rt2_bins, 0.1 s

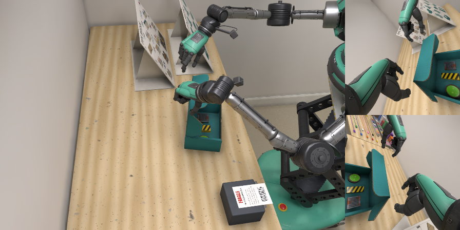R 643 80 244, 18 8 -98, 48 86 17, 30, tips 15 16 124, 15 78 125, 6 43 75, -10 40 66, -22 39 60. L 611 286 242, 21 -4 -98, -72 67 -18, 31, tips 15 -15 124, 15 -78 125, 6 -44 74, -10 -40 66, -21 -39 60. Base. Camera 499 1038 1001, 14 -67 -73, -97 -23 2

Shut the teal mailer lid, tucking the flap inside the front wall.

0 127 128 128 128 128 127 176 128 128 128 128 128 128 128 128 128 128 128 128 128 128 128 128 128 128 128 128 126 174 128 128 128 128 128 128 128 128 128 128 128 128 128 128 128 128 128 128
